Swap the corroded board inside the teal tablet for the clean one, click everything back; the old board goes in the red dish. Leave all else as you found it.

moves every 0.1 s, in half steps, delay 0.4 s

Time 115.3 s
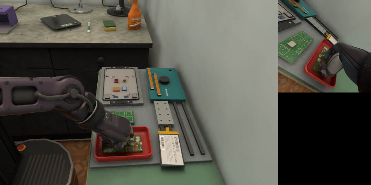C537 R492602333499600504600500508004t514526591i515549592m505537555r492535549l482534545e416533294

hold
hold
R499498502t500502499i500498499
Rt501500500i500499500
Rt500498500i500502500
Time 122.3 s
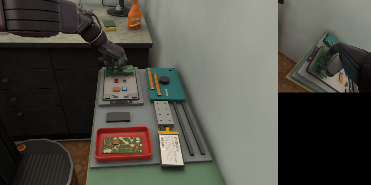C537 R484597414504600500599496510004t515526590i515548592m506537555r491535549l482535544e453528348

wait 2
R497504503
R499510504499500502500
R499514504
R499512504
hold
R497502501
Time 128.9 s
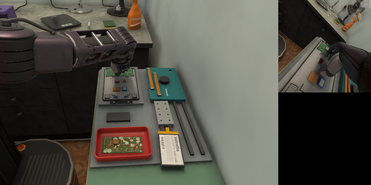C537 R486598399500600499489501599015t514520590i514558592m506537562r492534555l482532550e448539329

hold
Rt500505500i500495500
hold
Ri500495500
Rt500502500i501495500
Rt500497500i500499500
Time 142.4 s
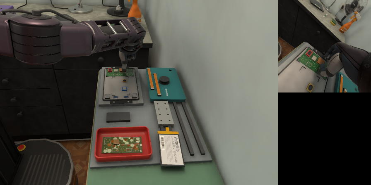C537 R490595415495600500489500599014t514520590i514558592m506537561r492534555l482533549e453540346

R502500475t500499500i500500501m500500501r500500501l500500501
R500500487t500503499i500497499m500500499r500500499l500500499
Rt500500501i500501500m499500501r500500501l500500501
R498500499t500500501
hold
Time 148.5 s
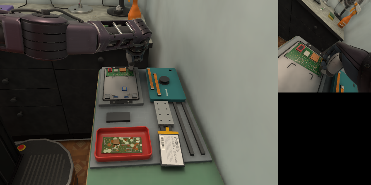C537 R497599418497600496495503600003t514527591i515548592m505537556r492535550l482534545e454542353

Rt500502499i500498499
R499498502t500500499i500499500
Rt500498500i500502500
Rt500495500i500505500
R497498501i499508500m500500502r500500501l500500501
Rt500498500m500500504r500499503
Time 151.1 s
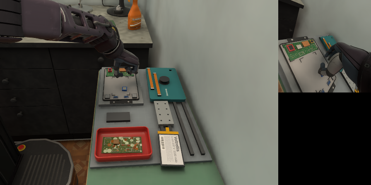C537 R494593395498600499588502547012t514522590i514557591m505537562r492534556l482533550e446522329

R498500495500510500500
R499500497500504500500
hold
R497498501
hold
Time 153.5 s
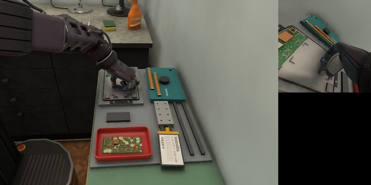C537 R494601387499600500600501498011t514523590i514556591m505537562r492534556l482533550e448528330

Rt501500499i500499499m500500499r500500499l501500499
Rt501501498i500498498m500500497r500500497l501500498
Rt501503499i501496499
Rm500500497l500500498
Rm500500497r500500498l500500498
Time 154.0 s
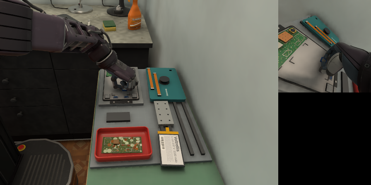C537 R494601387499600500600501499005t514526591i515551592m505537562r492534556l482533550e448528330

Rt500503499i500497499r500500498l500500498
Rm500500498
Rr499501498l500501499
hold
hold
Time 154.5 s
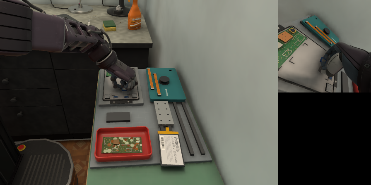C537 R494601387499600500600501498005t515526590i516550592m505537558r492534552l482533547e448528330

R497498501
R497494501
R500488506
R501480515500498500500
R504480537500496500500
R507488564500492500500
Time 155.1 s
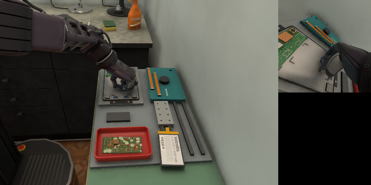C537 R493601387499600500600501499005t515526590i515550592m505537556r491535550l482534546e448528330

R511496584500490500500
R511500591499488497500e523504574
R509500577501490498500e517502565
R505500557501492498500
R503498535
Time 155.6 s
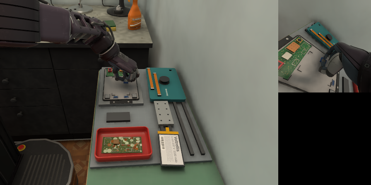C537 R494597394499600500600501501005t515526590i515550592m505537556r491535550l482534546e450526335

R502498520500498500500
R499498508500498500500
hold
hold
hold
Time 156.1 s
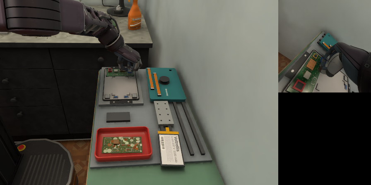C537 R497598411500600499600500509005t515526590i515550592m505537556r491535550l482534546e453527349

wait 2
R497502501503502499500
R497506501507504498500
R497510501
R499512502
R499510504501500498500
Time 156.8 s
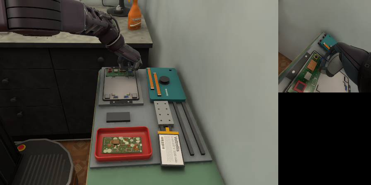C537 R497597411500600500600500510005t515526590i515550592m505537556r491535550l482534546e454528349

hold
hold
R497500501
hold
hold
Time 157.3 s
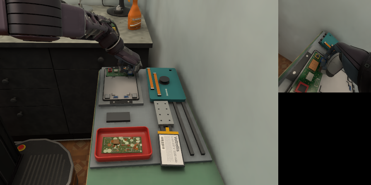C537 R497600412501600503600499508005t515526590i515550592m505537556r491535550l482534546e454530348

R497498501t500502499i500498499
Rt499500500i500499500
Rt500498500i500502500
Rt500495501i500505500
Rt500496500i499507500m500500501r500500501
Rt500498500m500500503r500500502l500499502
Rm500500505l500499503
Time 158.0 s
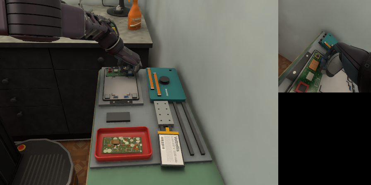C537 R497600411501600503600499508005t514525590i515550592m505537556r491535550l482534546e454530348

Rr500500502l500499503
R497498501497496501500m500500503r500500502
R497500501497494503500
R499500502497492503500m500500501r500500502l501500501
R499500502497492501500
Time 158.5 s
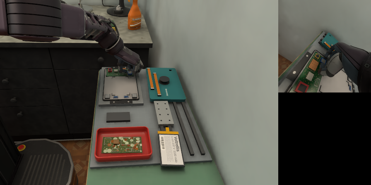C537 R497600411501600503600499508013t514521590i514557592m505537560r491534552l482533548e454530348

R497500501496492501500
hold
Rr500499501
hold
Rt501505500i501495500
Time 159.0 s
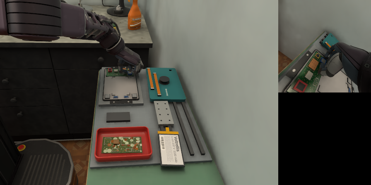C537 R497600411499600501599501513013t514522590i514557592m505536562r491534554l482533550e454530348

hold
Rt500504500i500495500
Rt500502500i501495500
Ri501495500
Rt499496500
Rt500500499i500498498r500500499
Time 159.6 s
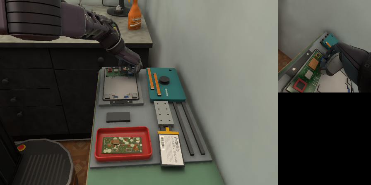C537 R497600411499600500599501515007t515525590i515553592m505537562r492533556l482533550e454530348

Rt500502498i500498497m500500498r500500498l500500498
Rt500504499i500497498m500500497r500500497
hold
Rm500500497r500500498l501500498
Rr500500498
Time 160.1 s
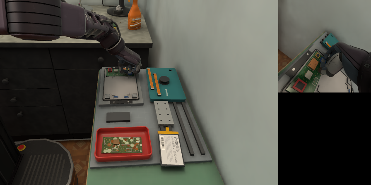C537 R497600411499600500599501515006t514524590i515550592m505537562r492533555l482533550e454529348

Rm500500497l500501498
hold
R497498501
Rr500501499l500501499
R497496501
R497492501
R497490501500502500500
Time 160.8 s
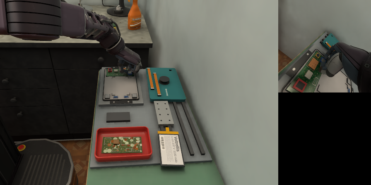C537 R497600411499600500599501515005t514525590i515550592m505537556r492533551l482533546e454529348

R497488501500506500500
R499488504500508500500i501495498r500501499
R499490504500508500500
hold
hold
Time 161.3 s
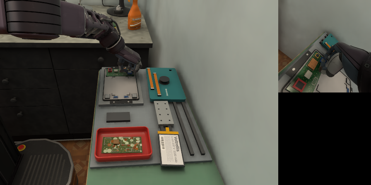C537 R497599411499600500599501515005t514525591i515550592m505537556r492534550l482534545e454529348

R497498501
Rt500504498
hold
hold
R499500502504502501500
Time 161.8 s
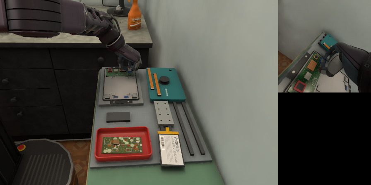C537 R497597411499600500600501510005t514525591i515549592m505537556r492535549l482534545e454528349

R500502500508504503500
R501504498509506503500
R500506500509506503500
R499508502
R497510501
R497508501500500500500
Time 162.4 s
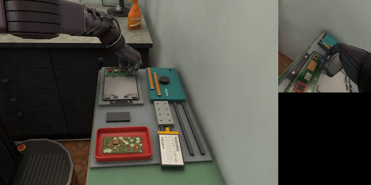C537 R497598411497600503600502508005t514525591i515549592m505537556r492535549l482534545e453529348

hold
hold
hold
Rt500502499i500498499
Rt501500500i500499500
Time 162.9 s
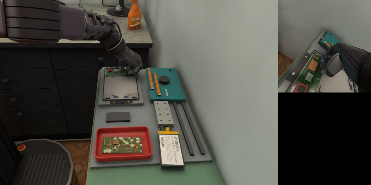C537 R498600411496600507600503506005t514525591i515549592m505537556r492535549l482534545e453531347

R499498502t500498500i500502500
Rt500495500i500505500e499490502
Rt499495500i499508500m500500502r500500501l500500501
Rt500499500m500500504l500499502
Rm500500505r500500502l500499503
R497488501m500500504l500499503
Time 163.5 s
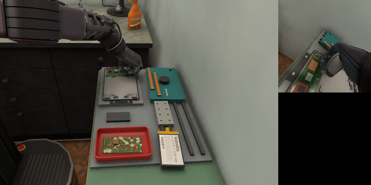C537 R498600411496600507600504506006t515524591i515549592m505537556r492535549l482534545e453531347

R497470501r500500502l501499502
R497456503l501499502
R497454503m500500501r500500502l500500501
R497464501l500500501
R497482501r500500502
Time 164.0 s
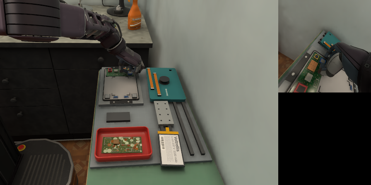C537 R498599411496600507600503506012t514522591i514557592m505536561r492535551l482533548e453529347

hold
hold
Rr500499501
Rt511504502i500507503m500500505
Rt530520499i500528507m499509526r500498512l501498504
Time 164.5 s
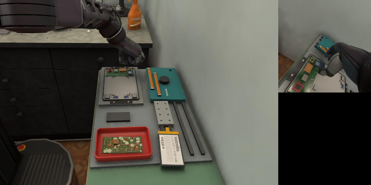C537 R498590411496600507600503506012t514522591i514557592m505536562r492535554l482533550e453525346

Rt539536490i503548500m497545543r497519539l497506524
Rt530547478i505549490m498582525r493561541l489535537
Rt505549471i507532486m500582496r493586513l481564521
Rt492534478i506513491r496569489l486563498
Rt491517488i504506494m501511492r500526488l496535488
Rt496501500i499495505m500495504r501504497l500509493
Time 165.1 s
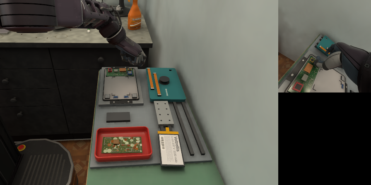C537 R498591411496600507600503506015t543538592i514585599m504546591r492533571l484532557e453525346

Rt498488508i493470520m499463517r501483510l501494504
Rt491476512i493440523m500427501r503442509l505469511
Rt481466507i496434513m501423470r506422480l513441496
Rt474464497i499452501m502451460r505439459l514444472
Rt480474495r503475461l505467467
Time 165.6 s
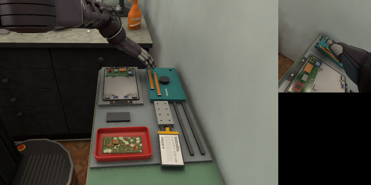C537 R498591411496600507600503506021t550586563i522616585m504622592r485615588l466598577e453525346

Rt487485495l503492477
Rt495495498i500497499m500499495r500500494l503500493
R495498502t498499499m500500496l501500496
R477498505498498495500t499498499
R452498509496498488500
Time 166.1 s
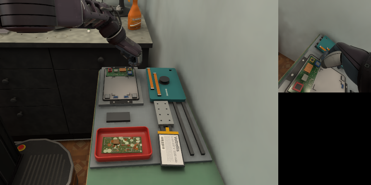C537 R497591411496600507600503506000t528548571i515545606m505537570r491535567l477534566e453525346

R421498513495498479500t498499499e498488499
R406502516494496475500e500478519
R414516515493496478500t499500500e503480535
R439532510495498485500e505488540
R468536506e505500535
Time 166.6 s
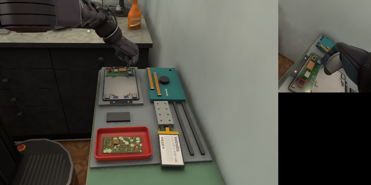C537 R493591412500600505600500507000t519537568i514540605m505537562r491534556l481532551e452524346

R489530502499500497500e503500520
R497526501e503506510
R498526499
R498528499
R500530500
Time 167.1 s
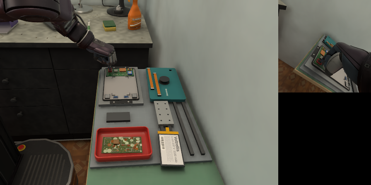C537 R477595414515599502598484509000t518537567i514540605m505537562r491534556l481532551e453521353

hold
hold
hold
R498510499
R504492501i500502501
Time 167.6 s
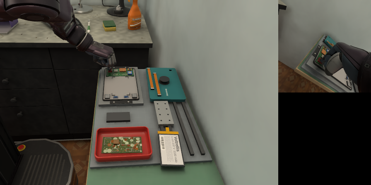C537 R477597414518598502598482509000t518537567i515540604m505537562r491534556l481532551e453522354

R528482504
R552478508i499500500e497482497
R554492508i500499500e500494506
R545508510
R526520505
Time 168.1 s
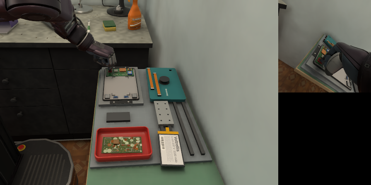C537 R478596414516599502598484509000t518537567i514541605m505537562r491534556l481532551e453521353

R510522501
R500522500
R498524499
R498526499
R498528499
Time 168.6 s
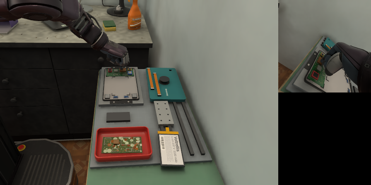C537 R489596415515599501598485509000t518537567i515540604m505537562r491534556l481532551e453521354

Ri499502501
Ri499503501
hold
hold
R498512499i499504501
R502496501
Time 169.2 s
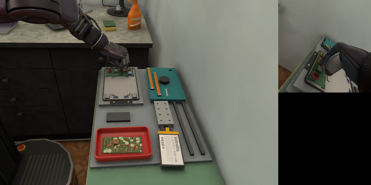C537 R489597415517598502598483509000t518537567i515538604m505537562r491534556l481532551e454523354

R518484504i499504501e497482503
R533476507e497480508
R531488509i500502501
R521508507
R511522506i500499500
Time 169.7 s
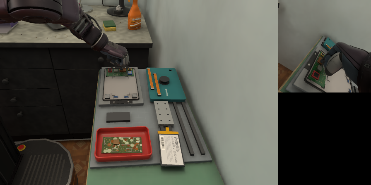C537 R489596415516599502598484509000t518537567i515539604m505537562r491534556l481532551e453522354

R504524501i500499500
R498520499
R496524499
R498528499
hold
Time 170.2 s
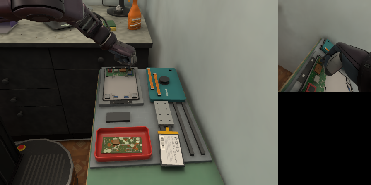C537 R495596417515599501598485509000t518537567i515541605m505537562r491534556l481532551e454522356

hold
R498508499
R498490495
R500486477e495482479
R499490461e493482466
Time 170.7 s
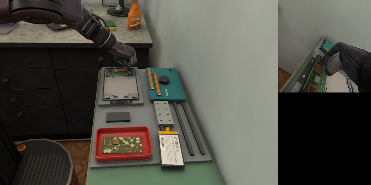C537 R495597417517598502598483509000t518537567i515540604m505537562r491534556l481532551e454524356

R496506469
R496520486
R500524500
R500526500
R498526499
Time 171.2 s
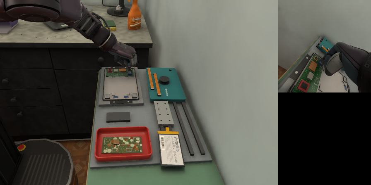C537 R495595411516599502598484509000t518537567i515540605m505537562r491534556l481532551e453521352

R498528499
Ri499503501
hold
Ri499504501
hold
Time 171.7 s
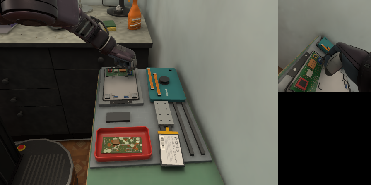C537 R496597411517598502598483509000t518537567i515538604m505537562r491534556l481532551e453523351

hold
R500506500i499505502
R498488499
R500470500e494472498
R499458502i500502501e492466497
R497468503i500499500
hold
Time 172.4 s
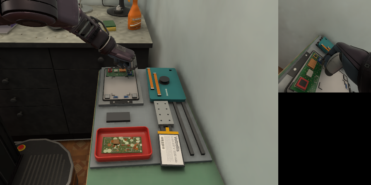C537 R496597411517599502598483509000t518537568i515538604m505537562r491534556l481532551e453523350

Ri500498499
hold
hold
Rt500500502i499505502m500500501
Rt499499515i498517504m500501510
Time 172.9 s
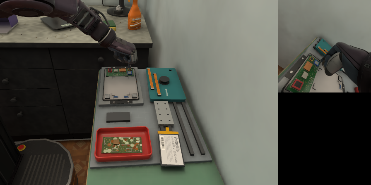C537 R496591411516599502598484509000t518537567i514541605m505537562r491534556l481532551e452518350

Rt497484532i499532504m499510528
Rt496465534i502541500m499535539l501500499
Rt496456521i505533498m500547531
Rt498468506i505522496m500538515
Rt499482498i504511497m501524502
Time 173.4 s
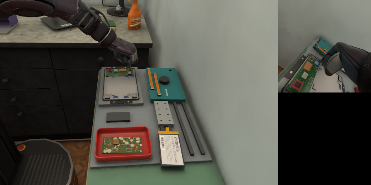C537 R496591410515599501598484509000t517537571i514543606m505536565r491534556l481532551e452518350

hold
hold
hold
R505498485t500505501i500494501m501494500
R513498462499500502500t500511501i500492501m500489500
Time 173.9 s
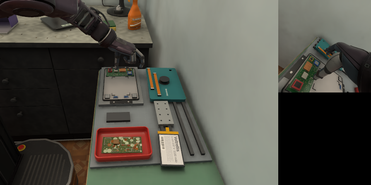C537 R496591411515599501598485509080t513493604i518588605m504584606r491534556l482532550e452518350

R525498435499500504500t500508501m500495500
R532498416500500506500t500506500i501495500m500495500e482512424
R538500403500500506500t500504500i500498500r500500499e478516418
R539500399501500504500t500506501i500497501m500496500r500500497l501501498e474526417
R539500399499500504500t499500500i500499500m500499500r501500500l501500500e473522427
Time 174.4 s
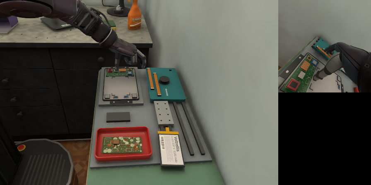C537 R497591407515599501598485509076t513495604i519583605m505584605r491534556l482532550e451518347

R540500397498500506500t500499500r500500501
R541498400498500506500e475518449
R541498400500500506500l500500501
R539498399t500499500
R540498397499500504500
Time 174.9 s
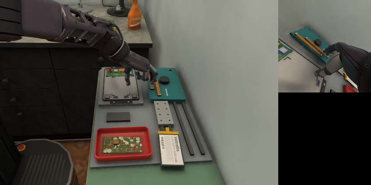C537 R507591383510599501599490509063t513503605i520578606m505578605r492534554l482533549e446522328

R539500399498500506500
R539498401498500506500
R538498403499500504500
R535498411499500504500
R526498431
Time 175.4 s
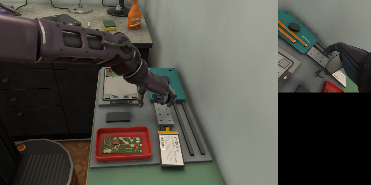C537 R516591360506600501599494510065t512501605i520578605m505578605r491534556l482533550e440525317

R517498457497498501500
R508498477497498501500
R503498491
hold
hold
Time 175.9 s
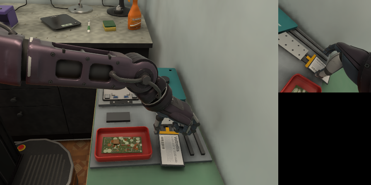C537 R526591336501600501600499509065t512500605i520578605m505578605r491534556l482533550e440531316

hold
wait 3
R491498501500508500500e497488497
R487502502500514500500e496486494
R485520501500514500500e496496494
R487536500500512500500e499510497
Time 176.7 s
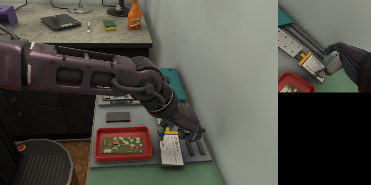C537 R528591331500600500599500510065t512500605i520578605m505578605r491534556l482533550e441532316

R492540499e501510503
R496528501e503510503
R497514503
R497506503
hold
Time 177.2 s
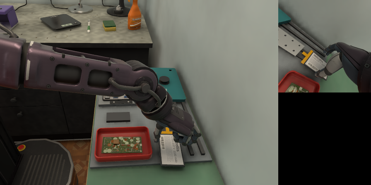C537 R526595331500600500600500501065t512500605i520578605m505578605r491534556l482533550e440531316

hold
Rt500504500i500495500m500495500
hold
Rt500504500i500495500m500495500
Rt500504500i500495500m500495500
